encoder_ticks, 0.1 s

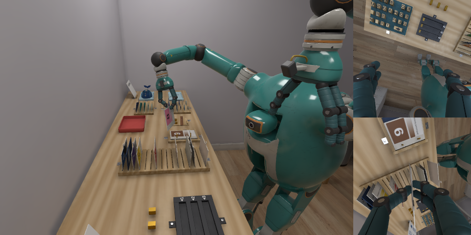R joints 120 89 -103 98 -50 84 58, 428 -312 242, -14 31 -94, -83 48 28, 0, tips 0 -7 145, 12 6 146, -12 7 146. L joints 12 140 27 104 -36 95 -57, 328 292 406, 0 0 -100, 0 -100 0, 126, tips 0 75 145, 12 -74 147, -12 -74 147. Torso joints 464. Base. Camera 707 560 580, -31 -86 -40, -94 34 0
3413,3066,876,3160,1482,3001,2712,0,0,-7,145,12,6,146,-12,7,146,2179,3642,2360,3228,1636,3124,1401,126,0,75,145,12,-74,147,-12,-74,147,464,0,0,2048

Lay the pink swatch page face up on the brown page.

3372,3144,869,3149,1569,3009,2706,0,0,7,137,12,-5,141,-12,-5,140,2179,3642,2360,3228,1636,3124,1401,126,0,75,145,12,-74,147,-12,-74,147,464,0,0,2048
